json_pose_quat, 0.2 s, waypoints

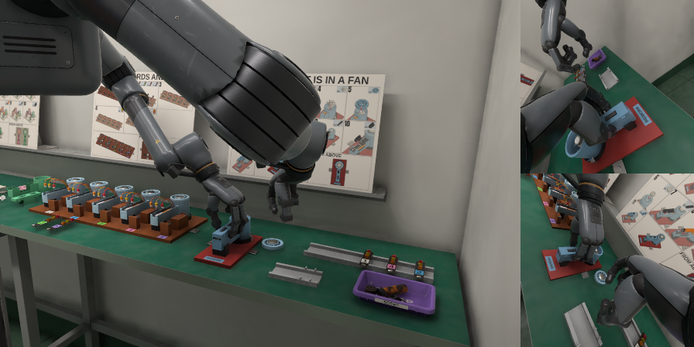R 490 -38 128, 0 0 -100, 29 96 0, 16, tips 17 24 107, 26 69 109, 6 44 75, -13 40 66. L 408 88 64, 0 -2 -100, -63 78 -1, 19, tips 16 -29 123, 25 -64 124, 6 -65 124, -14 -43 57. Base. Camera 68 -716 418, 46 86 -23, 88 -47 2
{"right": {"position": [0.490, -0.038, 0.128], "rotation": [0.002, 0.146, 0.989, 0.001], "gripper": 0.016, "thumb": [0.017, 0.024, 0.107], "index": [0.026, 0.069, 0.109], "middle": [0.006, 0.044, 0.075], "ring": [-0.013, 0.040, 0.066]}, "left": {"position": [0.408, 0.088, 0.064], "rotation": [0.003, 0.332, -0.943, 0.008], "gripper": 0.019, "thumb": [0.016, -0.029, 0.123], "index": [0.025, -0.064, 0.124], "middle": [0.006, -0.065, 0.124], "ring": [-0.014, -0.043, 0.057]}, "base": [0.000, 0.000, 0.000]}

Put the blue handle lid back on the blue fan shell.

{"right": {"position": [0.491, -0.038, 0.128], "rotation": [0.002, 0.147, 0.989, 0.001], "gripper": 0.017, "thumb": [0.017, 0.023, 0.107]}, "left": {"position": [0.407, 0.088, 0.067], "rotation": [0.006, 0.332, -0.943, 0.007], "gripper": 0.004, "thumb": [0.021, -0.064, 0.108], "index": [0.023, -0.045, 0.117], "middle": [0.006, -0.048, 0.116]}, "base": [0.000, 0.000, -0.001]}
